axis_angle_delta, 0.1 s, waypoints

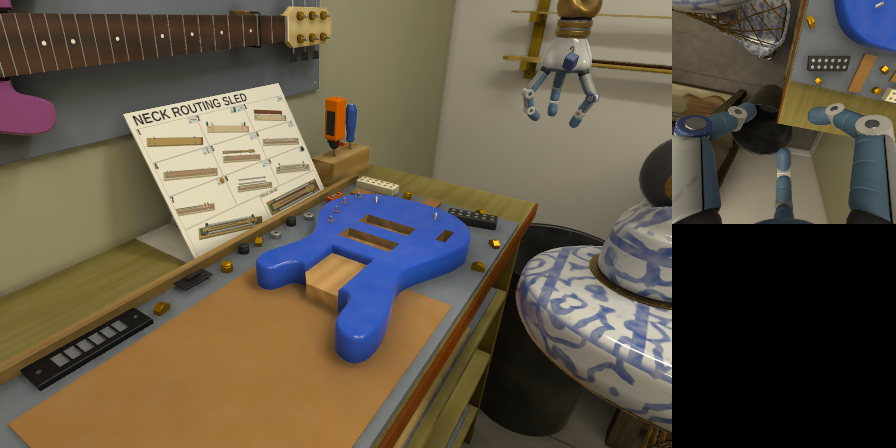R 284 -239 254, -1 0 -100, 96 -28 -1, 63, tips 0 -43 145, 32 19 139, -32 18 139. Base. Camera 135 755 459, 50 -74 -45, -82 -57 3

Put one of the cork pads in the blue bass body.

position: 3.9 1.5 -3.0; rotation: 0.00 -0.02 -1.00 36.0; gripper: 5.5; thumb: 0.0 0.5 -0.5; index: 0.0 0.0 -0.2; middle: 0.0 0.0 -0.2
base: 0.0 0.0 0.0
